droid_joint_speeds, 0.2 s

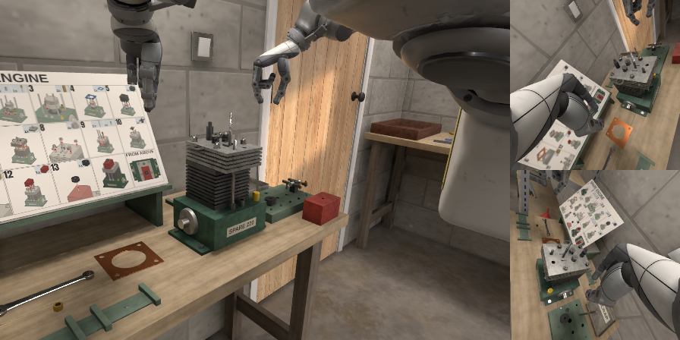R joints 110 72 -106 124 82 -35 38, 613 -156 348, 1 0 -100, 73 68 0, 12, tips 15 30 134, 17 71 135, 7 47 81, -11 44 72. L joints 88 79 -79 129 77 -52 43, 595 192 352, 0 0 -100, -82 58 0, 11, tips 15 -31 134, 17 -70 136, 6 -47 80, -11 -43 71. Torso joints 691. Base. Camera 42 512 422, 64 -71 -29, -73 -68 6

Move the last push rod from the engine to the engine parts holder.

[0.03, -0.10, 0.14, -0.08, 0.72, 0.09, -1.04, 0.89, 0.000, 0.000, 0.000, 0.000, 0.000, 0.000, 0.000, 0.000, 0.000, 0.000, 0.000, 0.000, 0.00, 0.00, 0.00, 0.00, 0.00, 0.00, 0.00, 0.90, 0.000, 0.000, 0.000, 0.000, 0.000, 0.000, 0.000, 0.000, 0.000, 0.000, 0.000, 0.000, 0.001, 0.000, 0.000, 0.00]
